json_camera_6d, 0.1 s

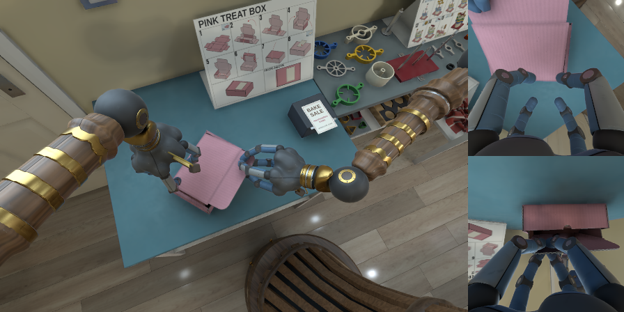R 34 22 698, -79 -15 59, -61 17 -77, 4, tips 0 -12 178, 12 -1 179, -1 11 178, -12 1 178. L -167 28 658, 7 35 94, 26 90 -35, 63, tips 0 42 179, 41 0 179, 0 -41 179, -41 0 178. Base. Camera 763, 2 -38 -93
{"right": {"position": [0.034, 0.022, 0.698], "rotation": [-0.014, 0.974, 0.225, -0.609, 0.170, -0.774], "gripper": 0.004, "thumb": [0.000, -0.012, 0.178], "index": [0.012, -0.001, 0.179], "middle": [-0.001, 0.011, 0.178], "ring": [-0.012, 0.001, 0.178]}, "left": {"position": [-0.167, 0.028, 0.658], "rotation": [0.963, -0.269, 0.029, 0.262, 0.898, -0.353], "gripper": 0.063, "thumb": [0.000, 0.042, 0.179], "index": [0.041, 0.000, 0.179], "middle": [0.000, -0.041, 0.179], "ring": [-0.041, 0.000, 0.178]}, "base": [0.000, 0.000, 0.000]}

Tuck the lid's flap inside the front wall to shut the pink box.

{"right": {"position": [0.037, 0.028, 0.710], "rotation": [-0.026, 0.973, 0.231, -0.596, 0.170, -0.784], "gripper": 0.000, "thumb": [0.000, 0.002, 0.169], "index": [-0.012, 0.003, 0.163], "middle": [0.001, -0.008, 0.165], "ring": [0.011, -0.003, 0.163]}, "left": {"position": [-0.153, 0.005, 0.697], "rotation": [0.956, -0.295, -0.016, 0.256, 0.855, -0.450], "gripper": 0.063, "thumb": [0.000, 0.042, 0.179], "index": [0.042, 0.000, 0.179], "middle": [0.000, -0.041, 0.179], "ring": [-0.041, 0.000, 0.178]}, "base": [0.000, 0.000, 0.000]}
